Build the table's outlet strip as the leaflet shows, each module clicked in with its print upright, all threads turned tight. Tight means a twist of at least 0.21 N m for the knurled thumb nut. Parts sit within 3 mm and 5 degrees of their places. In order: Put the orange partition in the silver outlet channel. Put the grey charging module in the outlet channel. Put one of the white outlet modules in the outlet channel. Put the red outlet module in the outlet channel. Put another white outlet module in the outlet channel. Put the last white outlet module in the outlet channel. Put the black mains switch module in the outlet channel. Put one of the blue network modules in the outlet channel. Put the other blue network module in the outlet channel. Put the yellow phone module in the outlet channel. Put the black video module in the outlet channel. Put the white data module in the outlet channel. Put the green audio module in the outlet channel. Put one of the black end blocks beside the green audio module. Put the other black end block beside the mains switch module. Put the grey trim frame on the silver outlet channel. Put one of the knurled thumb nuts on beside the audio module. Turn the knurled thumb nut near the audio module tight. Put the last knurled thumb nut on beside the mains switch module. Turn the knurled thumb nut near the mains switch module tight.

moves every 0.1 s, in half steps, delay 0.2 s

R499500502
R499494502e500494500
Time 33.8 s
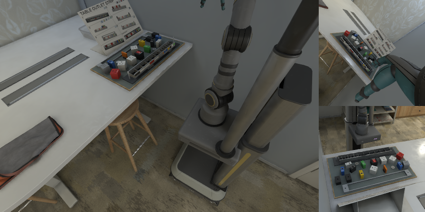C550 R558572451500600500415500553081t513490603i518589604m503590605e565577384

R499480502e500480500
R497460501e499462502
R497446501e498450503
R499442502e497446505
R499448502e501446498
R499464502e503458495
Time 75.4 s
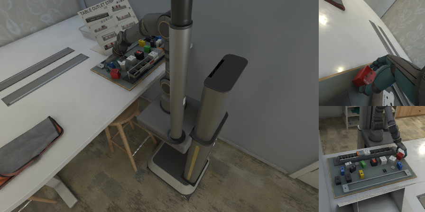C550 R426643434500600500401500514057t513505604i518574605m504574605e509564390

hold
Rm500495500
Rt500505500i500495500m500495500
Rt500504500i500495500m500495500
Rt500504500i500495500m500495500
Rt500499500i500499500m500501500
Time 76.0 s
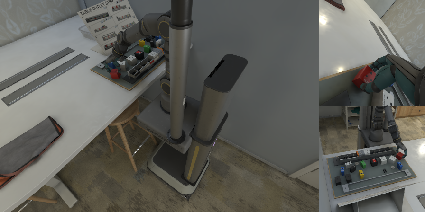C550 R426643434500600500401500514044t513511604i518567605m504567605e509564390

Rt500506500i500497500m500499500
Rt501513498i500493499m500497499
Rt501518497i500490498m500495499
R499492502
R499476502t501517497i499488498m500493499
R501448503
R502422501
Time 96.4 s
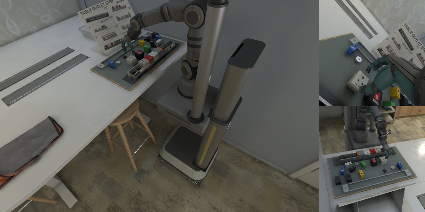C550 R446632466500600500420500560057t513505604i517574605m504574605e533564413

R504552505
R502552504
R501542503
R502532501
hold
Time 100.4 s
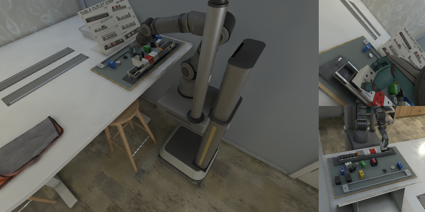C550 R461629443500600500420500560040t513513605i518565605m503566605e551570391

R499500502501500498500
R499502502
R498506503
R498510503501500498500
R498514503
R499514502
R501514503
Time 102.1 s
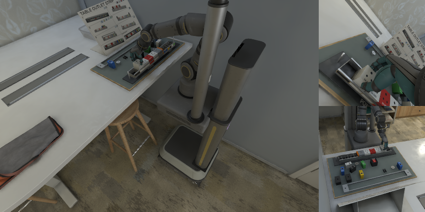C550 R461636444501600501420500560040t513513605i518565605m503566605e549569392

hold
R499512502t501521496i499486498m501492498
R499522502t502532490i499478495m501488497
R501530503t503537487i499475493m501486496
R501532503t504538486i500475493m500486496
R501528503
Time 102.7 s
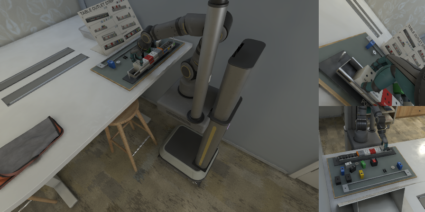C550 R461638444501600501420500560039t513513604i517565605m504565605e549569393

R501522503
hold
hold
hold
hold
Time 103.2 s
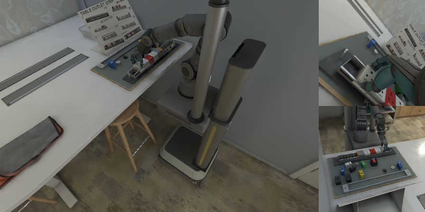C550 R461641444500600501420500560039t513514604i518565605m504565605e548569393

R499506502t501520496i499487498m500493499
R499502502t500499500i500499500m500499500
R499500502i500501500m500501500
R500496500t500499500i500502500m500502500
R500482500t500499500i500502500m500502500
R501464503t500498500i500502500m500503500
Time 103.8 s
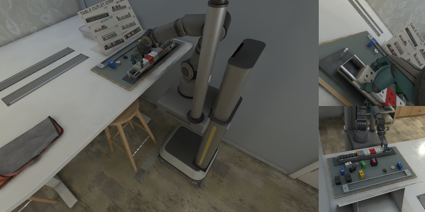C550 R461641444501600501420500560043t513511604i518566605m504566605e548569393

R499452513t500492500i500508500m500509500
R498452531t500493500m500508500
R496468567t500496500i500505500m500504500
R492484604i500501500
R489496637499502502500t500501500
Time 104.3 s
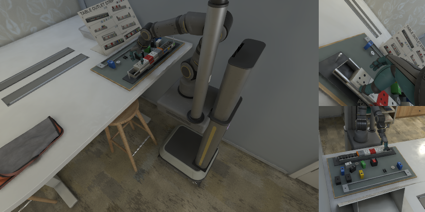C550 R461634446501600501420500560057t513504604i518574605m504575605e549569393

R487500652
R489504645
R493508623
R495514583
R496516546
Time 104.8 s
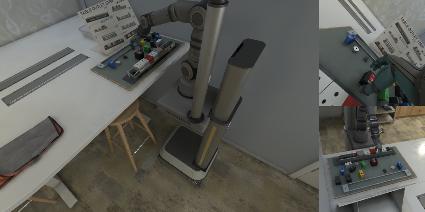C550 R459633473501600500420501560057t513505604i518574605m504574605e539564408

R499514518
hold
hold
R499500502
hold
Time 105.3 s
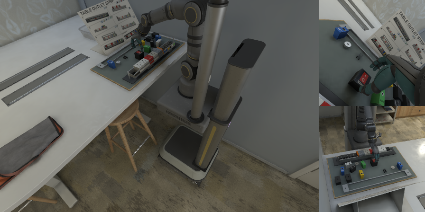C550 R458635481500600500420500560057t513505604i518574605m504574605e534564416

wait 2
R501518503
R501536503
R501546503
R499540502
R500524500
R500512500
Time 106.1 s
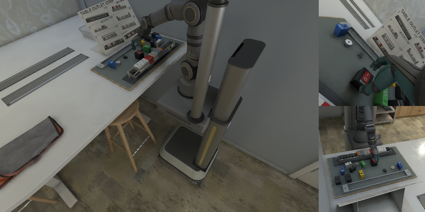C550 R458640481500600500420500560057t513505604i518574605m504574605e533564417

hold
hold
hold
Rt500505500i500496500m500495500
hold
Rt500505500i500496500m500495500
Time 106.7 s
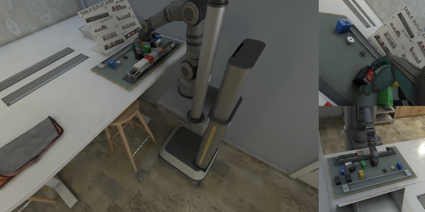C550 R458643481500600500420500560056t513505604i518574605m504574605e533564418

Rt500505500i500495500m500495500
Rt500504500i500495500m500495500
Rt500504500i500495500m500495500
Rt500499500i500495500m499500500
Rt500503500i500498500m500499500
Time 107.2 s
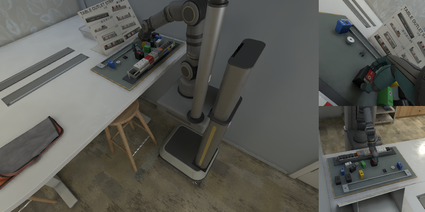C550 R458643481500600500420500560043t513511605i518567606m504567605e533564418

Rt500510499i500495499m500497499
Rt501518498i499492499m500495499
R499490502t501517497i499491498m500495499
R499476502t501518497i499489498m500493499
R499450502t501517497
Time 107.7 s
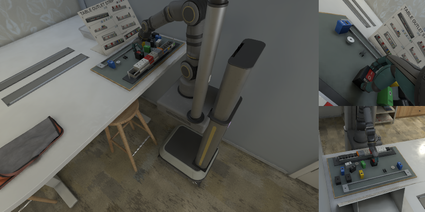C550 R458643481500600500420500560041t513513605i518565605m503566605e533564418

R500424500i500488498
R499414490
R498424471
R494450439
R492474403
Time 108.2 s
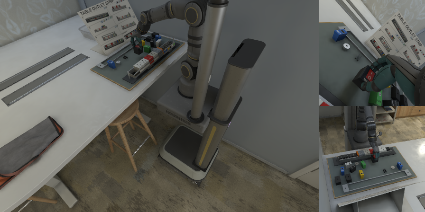C550 R458631481500600500420500560040t513513605i518565605m503566605e535564415

R489490373e536510426
R489498357e539516421
R487500353e538522423
R487500356e538524432
R489502373e532524445
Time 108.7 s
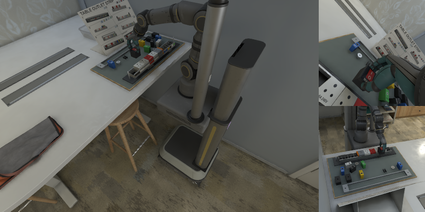C550 R456626458500600501420499560040t513513605i518565605m503566605e542565402

R490506402e523518460
R495512437
R497516470
R499516490
hold
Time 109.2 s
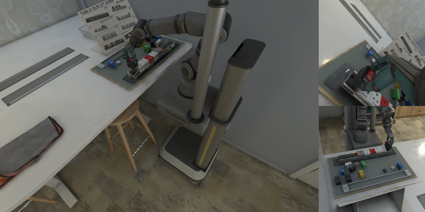C550 R454627435500600501420500560040t513513605i518565605m503566605e548570391

hold
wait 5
R499500502
R499502502500498500500
R499506502
R499510502
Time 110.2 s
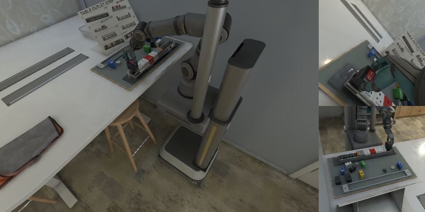C550 R454629434500600500420500560040t513513605i518565605m503566605e548570391

R499512502
R499514502
R501514503
R501516503
R501514503
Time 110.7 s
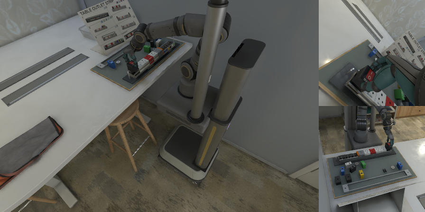C550 R454631434500600500420500559040t513513605i518565605m503566605e548570391

R501514503
R501514503
R501514503
R499514502
R499514502
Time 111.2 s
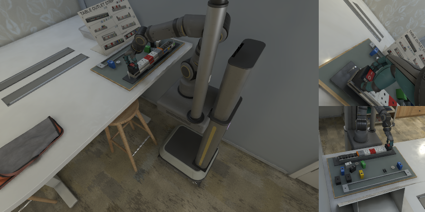C550 R454634434500600500420500559040t513513605i518565605m503566605e547569391

R501514503
R501510503
hold
hold
R499512502t500521496i500486498m500492498
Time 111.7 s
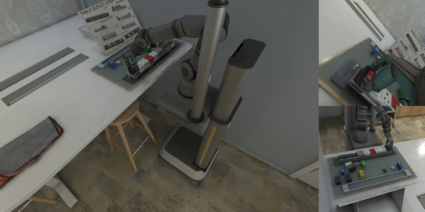C550 R454637434500600500420500560040t513513605i518565605m503566605e547569392

R499522502t502532490i499479495m500488497
R501528503t503537487i499476493m500486496
R501532503t504538486i499475493m500485496
R501528503
R501522503m501485496
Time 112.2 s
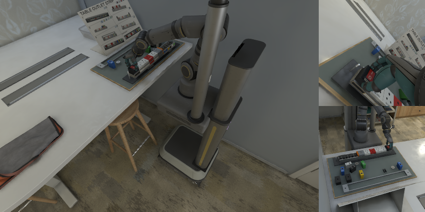C550 R454639434500600501420499559039t512514604i517565605m503565605e546569392

R501518503
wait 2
R501506503t502529491i500480495m500489497
R501502503t500510498i500493499m500496499
R501500503t500499500i500501500m500501500
R501496503t500499500
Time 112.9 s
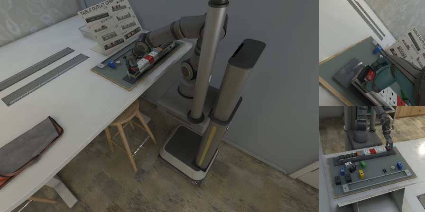C550 R454641434500600501420499559039t513514604i518565605m503565605e545569392

R501482503t500499500i500502500m500502500
R498466503t500499500i500502500m500502500
R493454508t500494500i500505500m500505500
R480452514t500491500i500508500m500508500
R454466531t500494500i500505500m500505500
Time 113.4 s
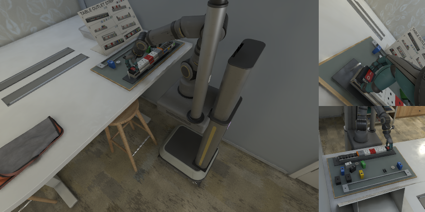C550 R454639434500600500420500560044t513511604i518568605m503568605e546569392

R425482549
R396496567
R380502578500500500500t500501500
R370498584499500502500
R369494585
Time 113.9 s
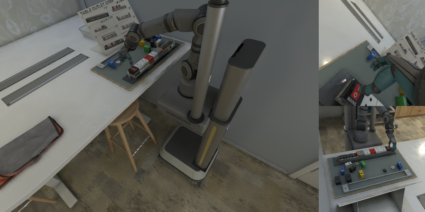C550 R444633441501600500420501560057t513504604i518574605m503574605e537566401

R383498577
R404508562
R438518538
R467518520
R489514507
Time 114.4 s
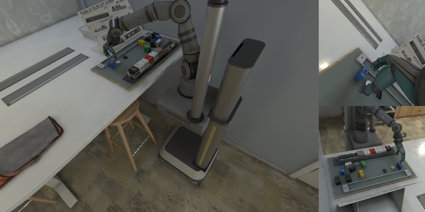C550 R419633457501600499420501560056t513505604i518574605m503574605e518570437

hold
hold
hold
hold
hold
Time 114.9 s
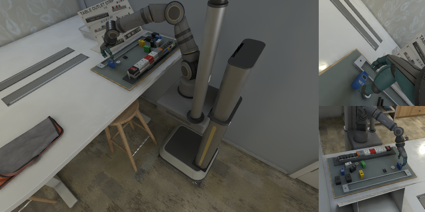C550 R415635459500600500420500560056t513505604i518574605m503574605e514573441

hold
R501518503
R501536503
R501546503
R500540500
R502524501
hold
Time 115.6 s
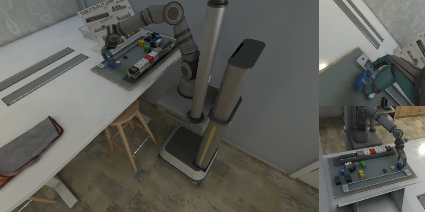C550 R415641459500600500420500560056t513505604i518574605m503574605e513574441

hold
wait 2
Rt500504500i500497500m500497500
Rt500506500i500495500m500495500
Ri500495500m500495500
Rt500505500i500495500m500495500
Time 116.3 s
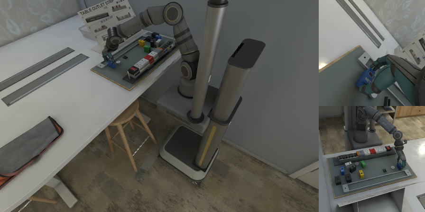C550 R415643459500600500420500560054t513506604i518572605m503573605e513574441

Rt500505500i500495500m500495500
Ri500495500m500495500
Rt500499500i500499500m500498500
Rt500506500i500497500
Rt501513498i500493499m500497499
Rt501518497i500490498m500496498
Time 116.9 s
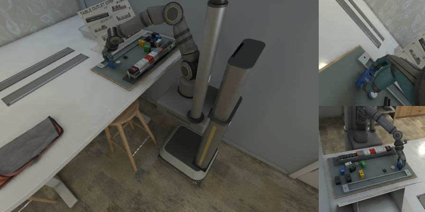C550 R415643459500600500420500560042t513511605i518566605m503566605e513574441

R499496502
R499482502t501517497i500488498m500493499
R500462500
R502432501
R508414502
R528422512
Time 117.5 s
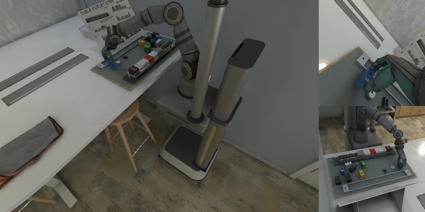C550 R415640459500600500420500560040t513513604i518565605m503566605e513574441

R556444523
R592472538
R620488545
R628500547498500499500
R623506547
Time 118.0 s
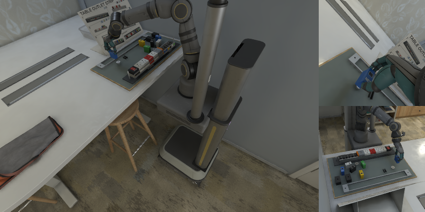C550 R424627463500600500420500559040t513513604i518565605m503566605e522569436

R614506546
R621500550
R635496554
R649496558
R656498559
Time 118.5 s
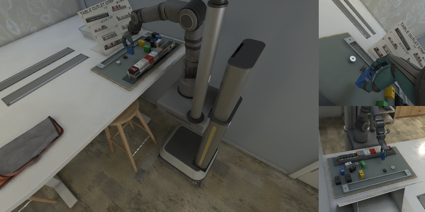C550 R450627473500600500420500560040t513513604i518565605m503566605e529565409

R656500559
R651500559
R638502553
R617504546
R581510531
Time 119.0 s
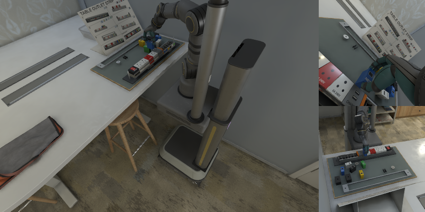C550 R482627485499600500420499560040t513513604i518565605m503566605e534566401

R547514518
R520514509
R507508504500502500500
hold
hold
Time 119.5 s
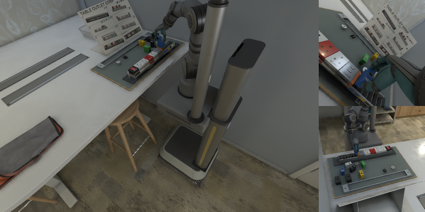C550 R496629490500600500420500559040t513513604i518565605m503566605e536565402

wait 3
R499502502
R499502502501500498500
R499506502
R499510502
R499514502
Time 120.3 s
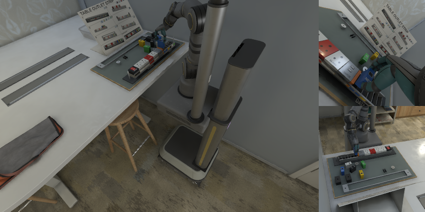C550 R496629490500600500420500560040t513513604i518565605m503566605e536565402

R499514502
R499514502
R499514502
R499514502
R499514502
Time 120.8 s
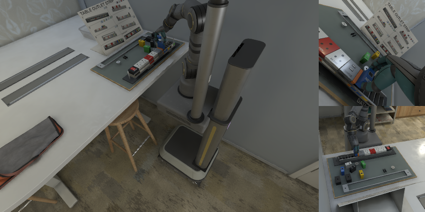C550 R496632490500600500420500560040t513513604i518565605m503566605e536565403

R499514502
R499514502
R499514502
R501514503
R499514502
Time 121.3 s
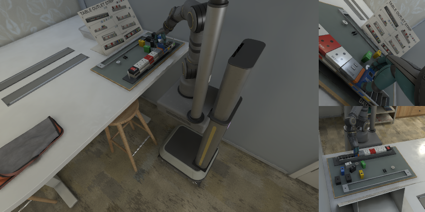C550 R496635490500600500420500560040t513513604i518565605m503566605e536565404

R499510502
hold
hold
hold
R499512502t503527493i499483496m501490497
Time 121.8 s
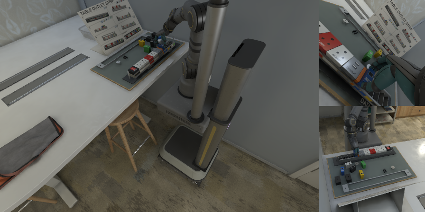C550 R496637490500600500420500560040t513513604i518565605m503566605e536565404

R499522502t504537487i499476493m501487496
R499530502m501486496
R499532502t504538486i499475493
R499528502
R499522502
R499518502
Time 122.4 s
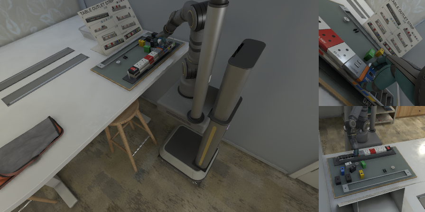C550 R496640490500600500420500560039t513514604i518565605m504565605e536565406

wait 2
R499506502t503529492i499481496m500490498
R499502502t501510498i499493499m500496499
R499500502t500499500i500501500m500501500
R499498502t500499500i500501500m500501500
R499484502t500499500i500502500m500502500
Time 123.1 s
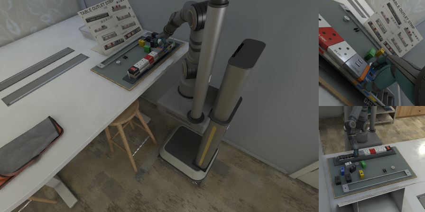C550 R496641490500600500420500560040t513513604i518565605m504566605e536564406

R499470502t500499500i500502500m500502500
R499454509t500494500i500505500m500505500
R497450521500502500500t500491500i500508500m500508500
R493464552500504500500t500494500i500505500m500505500
R489482582500508500500t500498500
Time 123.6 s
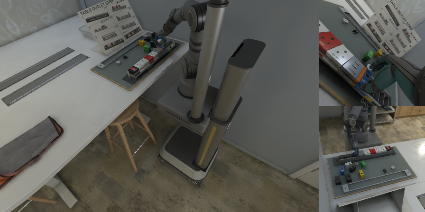C550 R496636490500600500420500560049t513508604i518570605m504570605e536565405

R484496614500510500500
R481500635500512500500
R478500647500512500500
R478502647500512500500
R482504629502510501500
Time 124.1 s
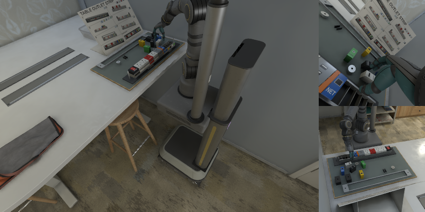C550 R493633509501600499424501565057t513504604i518574605m504574605e535564420

R486508603502510501500
R491512567
R495516536
R497514512
hold
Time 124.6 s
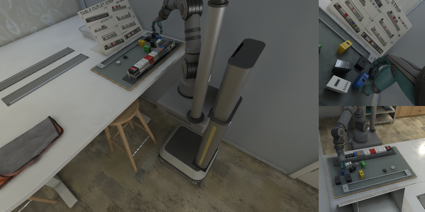C550 R490634532500600499428501570057t513504604i518574605m504574605e532570442

hold
Rm499500500
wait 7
R500518500e509502505
R500534500
R500544500
